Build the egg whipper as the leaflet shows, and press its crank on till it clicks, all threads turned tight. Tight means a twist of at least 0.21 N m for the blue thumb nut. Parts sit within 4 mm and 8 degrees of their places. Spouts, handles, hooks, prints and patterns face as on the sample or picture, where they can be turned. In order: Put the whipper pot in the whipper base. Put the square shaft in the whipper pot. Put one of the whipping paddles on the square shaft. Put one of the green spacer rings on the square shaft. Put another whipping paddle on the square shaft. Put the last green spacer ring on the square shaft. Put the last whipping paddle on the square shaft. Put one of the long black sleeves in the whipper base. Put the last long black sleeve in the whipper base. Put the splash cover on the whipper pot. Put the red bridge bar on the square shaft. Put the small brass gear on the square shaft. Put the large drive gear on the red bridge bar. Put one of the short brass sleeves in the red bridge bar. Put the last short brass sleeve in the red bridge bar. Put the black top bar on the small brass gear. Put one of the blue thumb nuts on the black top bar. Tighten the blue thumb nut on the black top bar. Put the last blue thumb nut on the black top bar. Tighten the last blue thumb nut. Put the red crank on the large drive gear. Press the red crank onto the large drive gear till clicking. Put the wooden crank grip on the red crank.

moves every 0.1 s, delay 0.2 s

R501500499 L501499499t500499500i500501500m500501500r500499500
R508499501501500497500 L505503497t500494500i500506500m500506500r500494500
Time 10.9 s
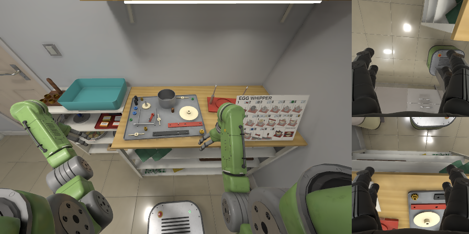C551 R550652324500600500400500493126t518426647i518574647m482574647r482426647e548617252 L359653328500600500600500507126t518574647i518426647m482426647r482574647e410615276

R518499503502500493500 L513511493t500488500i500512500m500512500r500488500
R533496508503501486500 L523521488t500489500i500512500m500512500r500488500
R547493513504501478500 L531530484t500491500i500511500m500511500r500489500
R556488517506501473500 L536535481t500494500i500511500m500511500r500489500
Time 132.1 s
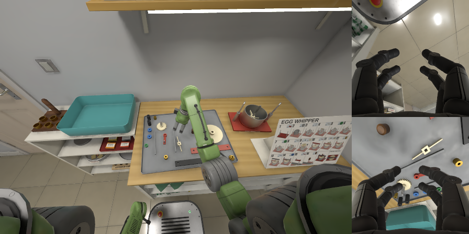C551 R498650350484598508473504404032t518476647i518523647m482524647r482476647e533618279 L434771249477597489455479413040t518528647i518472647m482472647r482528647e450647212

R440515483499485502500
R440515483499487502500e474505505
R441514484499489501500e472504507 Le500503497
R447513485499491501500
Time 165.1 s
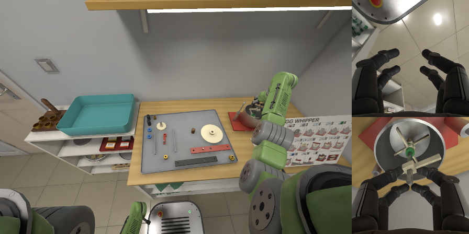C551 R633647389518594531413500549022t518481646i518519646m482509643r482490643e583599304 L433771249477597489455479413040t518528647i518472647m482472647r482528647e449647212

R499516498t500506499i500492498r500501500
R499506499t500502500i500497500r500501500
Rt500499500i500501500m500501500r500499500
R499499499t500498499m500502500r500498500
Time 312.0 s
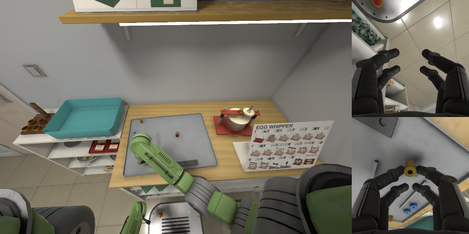C551 R454681319488598516420500440018t519483647i518517647m482510645r482489645e523633263 L434770249477597489455479413040t518528647i518472647m482472647r482528647e450647212

R501479499t500507498i500490497m500498500r500501500
R501489499t500506498i500491497m500501500r500499500
Rt500507498i500490497m500501500r500499500
Rt500508497i500489496m500499499r500501499
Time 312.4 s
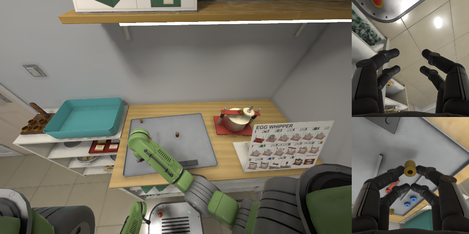C551 R454672319487598517420500440017t519484647i518517647m482508644r482491644e522630264 L434771249477597489455479413040t518528647i518472647m482472647r482528647e450647212

Ri500488496m500497499r500503499
R502498500i500488495
R507491501500501500500
R515484504500502500500r500501500
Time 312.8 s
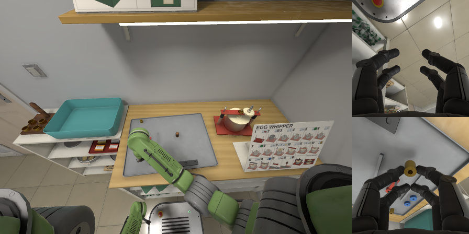C551 R454672319487598516420500440017t519484647i518517647m482507644r482492643e522630264 L434771249477597489455479413040t518528647i518472647m482472647r482528647e450647212

R525480508500503500500
R533480511499504500500e513498500
R538482512499505500500e514499500
R540484513499506499500e514498500
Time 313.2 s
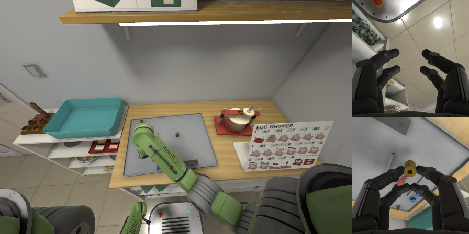C551 R463665323488598517417499444017t519484647i518517647m482507644r482492644e526629264 L434771249477597489455479413040t518528647i518472647m482472647r482528647e450647212

R540486514499506499500
R540487514499507499500
R540487513499508500500
R540487513499508500500
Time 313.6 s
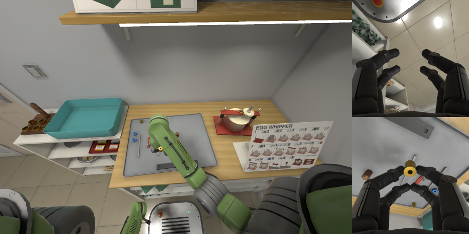C551 R480659328489598516413499451017t519484647i518517647m482507644r482492644e532628264 L434771249477597489455479413040t518528647i518472647m482472647r482528647e450647212

R541488513499509499500
R541489514498510499500
R540489514498511499500
R540489514499512499500
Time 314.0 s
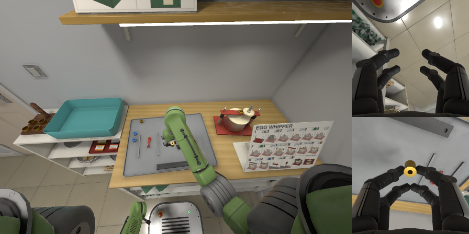C551 R496654334491598516407498463017t519484647i518517647m482507644r482492644e536625264 L434771249477597489455479413040t518528647i518472647m482472647r482528647e450647212

R540489513499512499500
R540489513499513499500
R540489513499514499500
R540489514499516499500
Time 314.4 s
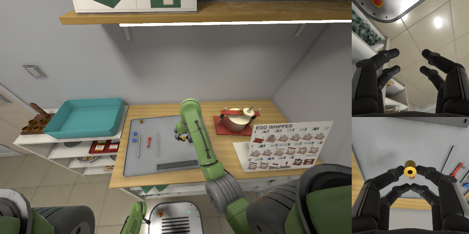C551 R513650340495599515402498479017t519484647i518517647m482507644r482492644e540621266 L434771249477597489455479413040t518528647i518472647m482472647r482528647e450647212

R540489514499516499500
R540489514499516499500
R540489513500517499500
R540490513500517498500
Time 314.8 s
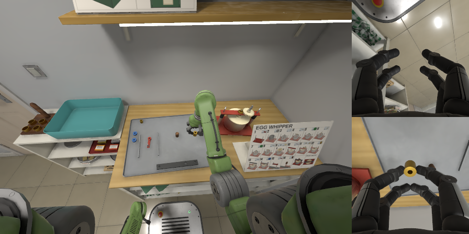C551 R530646346498599513400498502017t519484647i518517647m482507644r482492644e543617269 L434771249477597489455479413040t518528647i518472647m482472647r482528647e450647212

R540490513500517498500
R540489514500517499500
R540489514500518499500
R540490513500517498500
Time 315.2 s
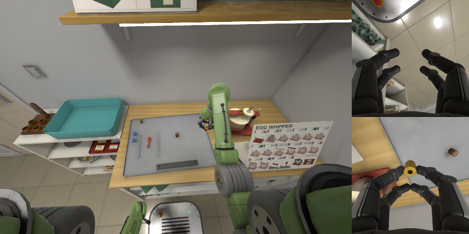C551 R547642352503599513404499527017t519484647i518517647m482507644r482492644e547612275 L434771249477597489455479413040t518528647i518472647m482472647r482528647e450647212

R540490513501517498500
R540490513501516499500
R540490513501516499500
R540490514501515498500
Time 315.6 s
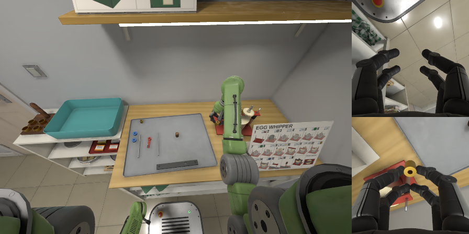C551 R564638358507599511413501549017t519484647i518517647m482507644r482492644e551607281 L434771249477597489455479413040t518528647i518472647m482472647r482528647e450647212

R540490514501514498500
R540490513502513498500
R540490513502513499500
R540491513502512499500
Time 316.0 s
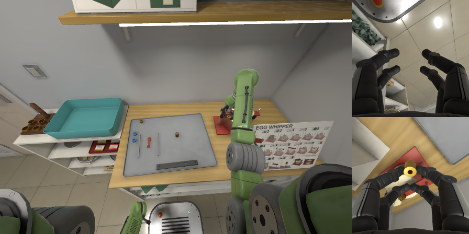C551 R581634364511599510425502566017t519484647i518517647m482507644r482492644e558603289 L433771249477597489455479413040t518528647i518472647m482472647r482528647e450647212

R539491514502511499500
R539492514502510498500
R540492514502508498500
R540493513501507499500
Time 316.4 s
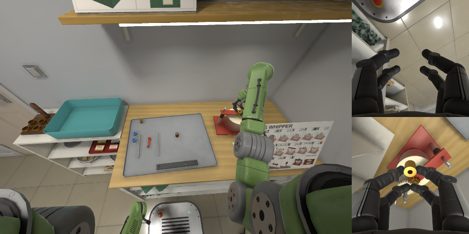C551 R597631371514599510437501578017t519484647i518517647m482507644r482492644e565598297 L433771249477597489455479413040t518528647i518472647m482472647r482528647e449647212

R540493514501507499500
R540494514502507499500
R540496514502506499500
R539498514502505498500
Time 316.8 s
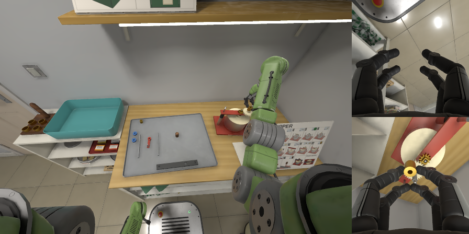C551 R615629377515598509446501584017t519484647i518517647m482507644r482492644e574591304 L433771249477597489455479413040t518528647i518472647m482472647r482528647e449647212

R538499515502504498500
R536500514502504499500
R529499511t500509496i501489496
R519499507501502499500
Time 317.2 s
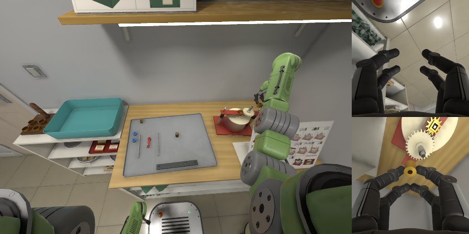C551 R631629383517598509452500588017t519484647i518517647m482507644r482492644e584583311 L433771249477597489455479413040t518528647i518472647m482472647r482528647e449647211

R508499503
R501499501
Rt500506498i501490497m500501500r500499500
Rt500504498i501493498m500504501r500497501
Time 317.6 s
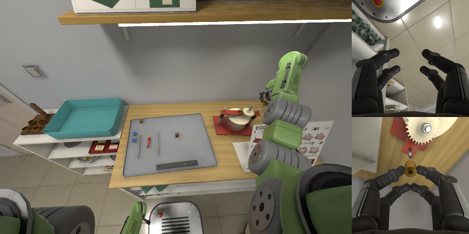C551 R637629385518598509454500589017t519485646i518517647m482507644r482492644e587579313 L433771249477597489455479413040t518528647i518472647m482472647r482528647e449647211

Ri501494498r500496501
Rt500504499i501493498
R498498499i501493498
R497498499
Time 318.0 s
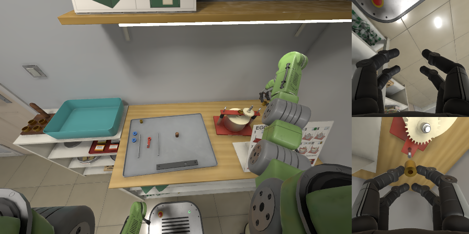C551 R637629385518598509454500589018t519484646i518517647m482510644r482489645e587579313 L433771249477597489455479413040t518528647i518472647m482472647r482528647e449647211

hold
hold
R498498498
hold
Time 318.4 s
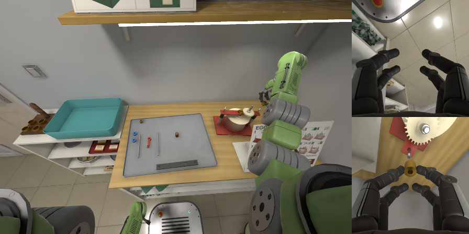C551 R636629385518598509454500589018t519484647i518517647m482510644r482488645e587579313 L433771249477597489455479413040t518528647i518472647m482472647r482528647e449647211

R498499498
R498500497
R497503496
R496508495
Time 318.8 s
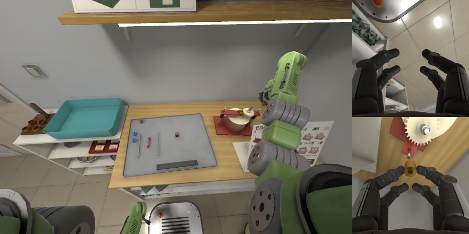C551 R636629385518598509454500589018t519484647i518517647m482510644r482488645e586580313 L433771249477597489455479413040t518528647i518472647m482472647r482528647e449647211

R497510496
R498509497
R499506498
hold
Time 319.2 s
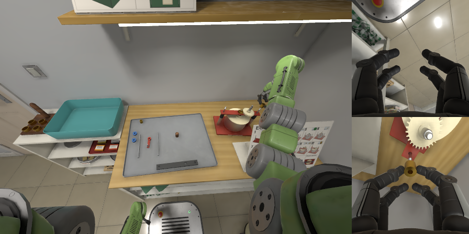C551 R635633384518598509454500589018t519484647i518517647m482510644r482488645e586583312 L433771249477597489455479413040t518528647i518472647m482472647r482528647e449647212

hold
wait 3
R498498498
hold
hold
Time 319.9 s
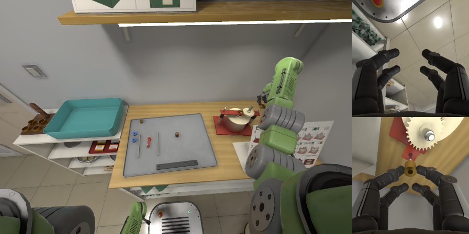C551 R635634384518598509454500589018t519484647i518517647m482510644r482488645e586584311 L433771249477597489455479413040t518528647i518472647m482472647r482528647e449647212

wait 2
R500499499501500500500
R500500499
R499502499
R499505499
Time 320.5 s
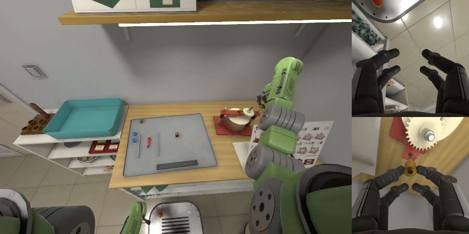C551 R635634384518598510454499589018t519484647i518517647m482510644r482488645e586585311 L433771249477597489455479413040t518528647i518472647m482472647r482528647e449647211

R499505499
R499500498
R498494498
hold
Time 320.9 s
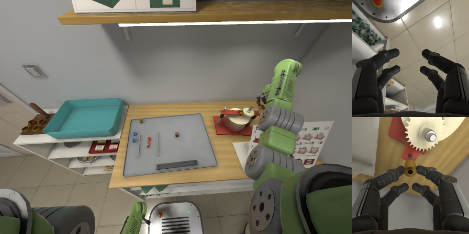C551 R635636384518598510454499589018t519484647i518517647m482510644r482488645e586586311 L433771249477597489455479413040t518528647i518472647m482472647r482528647e449647211

R499498499
R499502499
R499504499
hold
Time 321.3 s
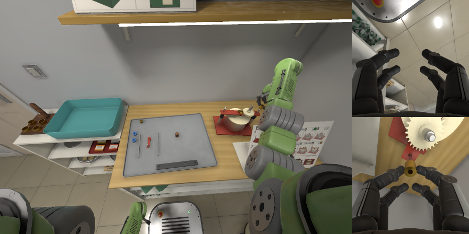C551 R635636384518598510454499589018t519484647i518517647m482510644r482488645e586585311 L433771249477597489455479413040t518528647i518472647m482472647r482528647e449647212

R499501498
hold
Ri501493498
R499499499i501493498
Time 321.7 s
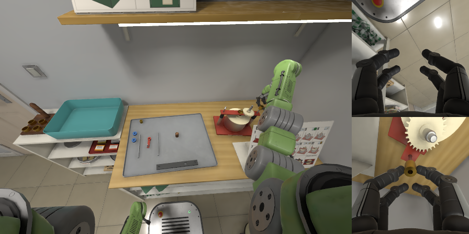C551 R635637384518598510454499589018t519484647i518517647m482510644r482488645e586586311 L433771249477597489455479413040t518528647i518472647m482472647r482528647e449647211

R499507499i501493498e500507500
R499515499i501493498e499511499
R498517499i501493498e499511499
R499510499i501493498
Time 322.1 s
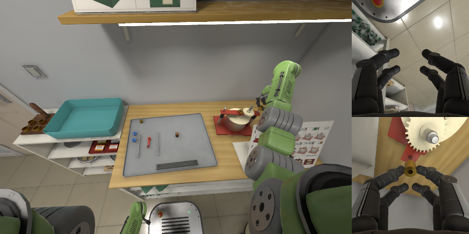C551 R635640384518598510454499589018t519484647i518518647m482510644r482488645e586588311 L433770249477597489455479413040t518528647i518472647m482472647r482528647e449647211

R499493498i501493498
R499479498i501493498
R498491499i501493498
R498513499i501493498
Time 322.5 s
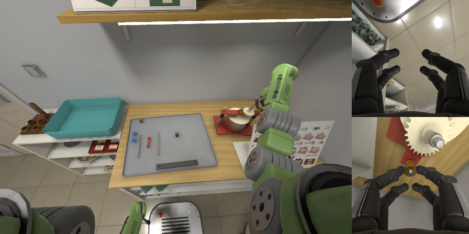C551 R635638384518598510454499589018t519484647i518517647m482510644r482488645e585587311 L433770249477597489455479413040t518528647i518472647m482472647r482528647e449647210

R499522499i501493498
R500516499500500499500t500503498i501495498
R499508499t500501499i500498499
Rt500499500i500501500
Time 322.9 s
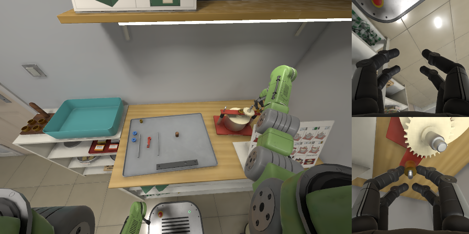C551 R635645384518598510454500589017t519484647i518517647m482510644r482488645e585590311 L433770249477597489455479413040t518528647i518472647m482472647r482528647e449647211

Rt500499500i500502500m500502500r500498500
R499498498t500498500i500502500m500503500r500497500
Rt500497500i500503500m500504500r500496500
Rt500495500i500505500m500507501r500494501
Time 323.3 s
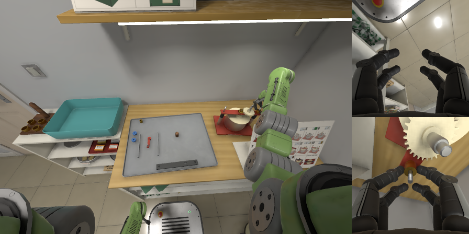C551 R635646384518598510454500589021t519482647i518519647m482512644r482487645e585591311 L433770249477597489455479413040t518528647i518472647m482472647r482528647e449647211

Rm500508501r500493501
Ri500502499m500507501r500494501
Rm500505501r500496501
Rm500503501r500497501
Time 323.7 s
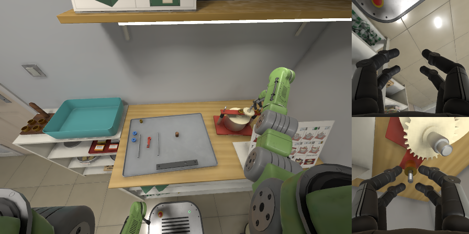C551 R635646384518598510454500589030t519477647i518523647m482519645r482480646e585591311 L433770249477597489455479413040t518528647i518472647m482472647r482528647e449647211

hold
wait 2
R499488499t500499500i500501500m500502500r500498500
R498475499501501501500
R495463499502502501500
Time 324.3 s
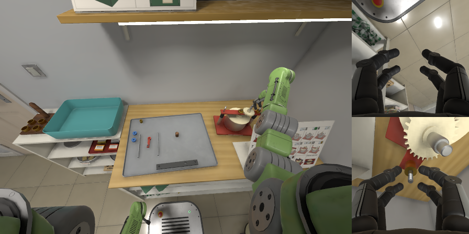C551 R635645384518598510454500589030t519477647i518523646m482522646r482478646e585590311 L433770249477597489455479413040t518528647i518472647m482472647r482528647e449647211

R490461499502503502500
R478464503502503502500
R467473506502503503500
R459485508502504503500e483500503 Le500500501
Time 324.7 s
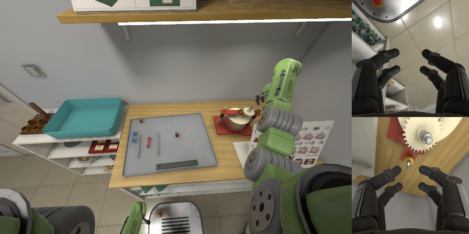C551 R633631384517598512457496590031t519476647i518524646m482524646r482476646e584584311 L433770249477597489455479413040t518528647i518472647m482472647r482528647e449647211

R457493509502504503500
R456500509502504503500
R456503508503505504500
R456506507503506504500
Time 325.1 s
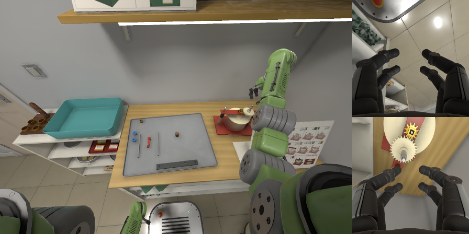C551 R616626388514598514462492592031t519476647i518524646m482524646r482476646e576585311 L433770249477597489455479413040t518528647i518472647m482472647r482528647e449647211

R457508507503506505500
R457509508503506505500
R457509508504507506500
R456509507504508506500
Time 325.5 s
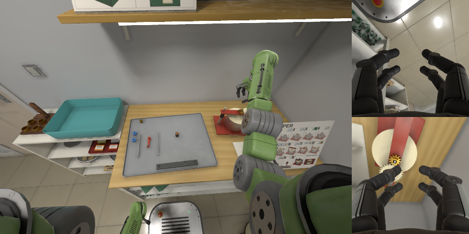C551 R598629392509598517470486594031t519476647i518524646m482524646r482476646e568588310 L433770249477597489455479413040t518528647i518472647m482472647r482528647e450647211

R457509506504508506500
R457508505505509507500
R457508505505509508500e485514495 Le500500501
R457509505505510509500
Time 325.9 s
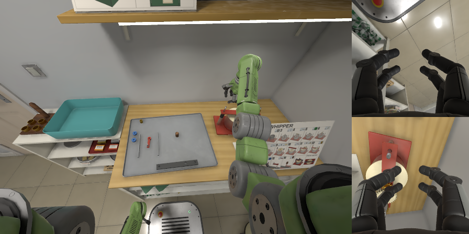C551 R580633395504597522483479596031t519476647i518524646m482524646r482476646e561592308 L433770249477597489455479413040t518528647i518472647m482472647r482528647e450647211

R457510505504510509500
R457509504504510509500
R457508504505511510500
R457509503505511511500
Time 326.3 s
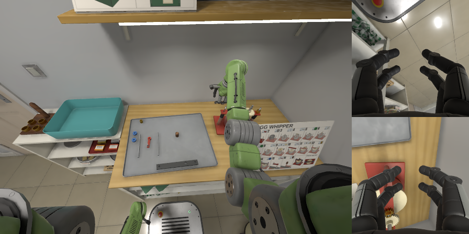C551 R562637398496596528500472596031t519476647i518524646m482524646r482476646e554597306 L433770249477597489455479413040t518528647i518472647m482472647r482528647e450647211

R457509502504511511500
R457509501504511511500
R457509501504511511500
R457510500504511512500
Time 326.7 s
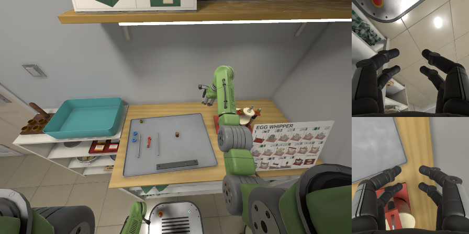C551 R544641400487593535520467592031t519476647i518524646m482524646r482476646e549602302 L433770249477597489455479413040t518528647i518472647m482472647r482528647e450647211

R457510500503510512500
R457510499503510512500
R457509499503510512500
R456509498502510512500
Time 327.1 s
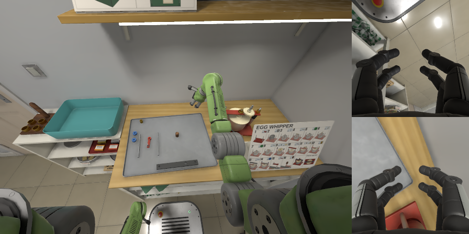C551 R526645401478588542539468586031t519476647i518524646m482524646r482476646e543607298 L434770249477597489455479413040t518528647i518472647m482472647r482528647e450647211

R457509498502509511500
R457510497502508511500
R457510497502508511500
R457509497502507510500
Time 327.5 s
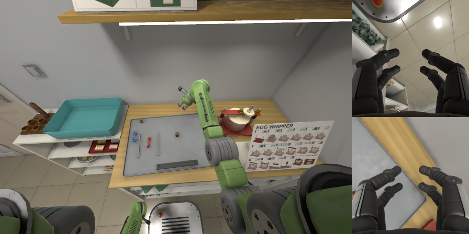C551 R507649400471583548556474579031t519476647i518524646m482524646r482476646e538611295 L434770249477597489455479413040t518528647i518472647m482472647r482528647e450647211

R457509496501506510500
R457510495501506509500
R457509495501506509500
R458509494501505508500
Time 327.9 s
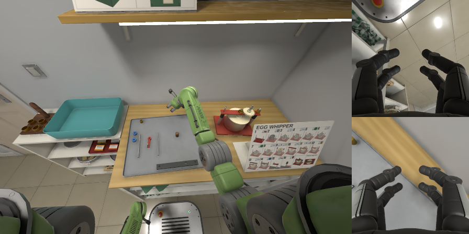C551 R489653400465577553567482572031t519476647i518524646m482524646r482476646e532614293 L434770249477597489455479413040t518528647i518472647m482472647r482528647e450647211

R458508494501504507500
R457509494500504507500
R457509494500504507500
R457509493501503506500
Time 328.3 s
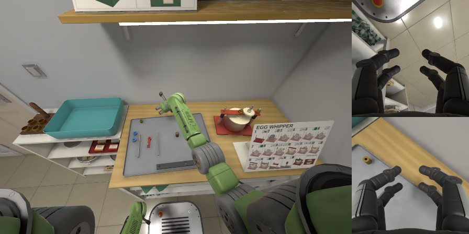C551 R471657398461573556574488567031t519476647i518524646m482524646r482476646e526615292 L434770249477597489455479413040t518528647i518472647m482472647r482528647e450647211

R458508493501503505500
R458508493500503505500
R458508493500502505500
R459509492500502504500
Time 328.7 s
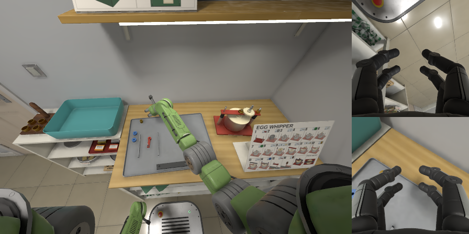C551 R453661395458569558578494563031t519476647i518524646m482524646r482476646e518614293 L434770249477597489455479413040t518528647i518472647m482472647r482528647e450647211

R461508492500502503500
R468506494501501503500
R478504495501501502500
R490502497
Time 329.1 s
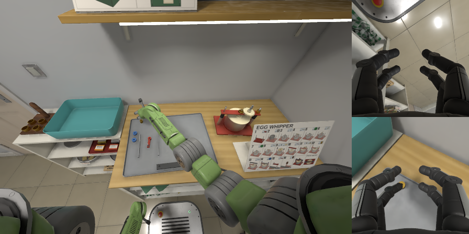C551 R435665393456568559580499560031t519476647i518524646m482524646r482476646e509611295 L434770249477597489455479413040t518528647i518472647m482472647r482528647e450647211

R498499498500500501500
hold
hold
hold
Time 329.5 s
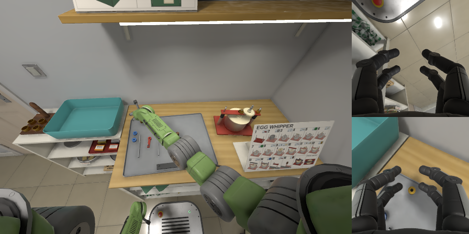C551 R431666392455567560580500560031t519476647i518524646m482524646r482476646e507610295 L434770249477597489455479413040t518528647i518472647m482472647r482528647e450647211

hold
R502499500
R503500500
hold
hold
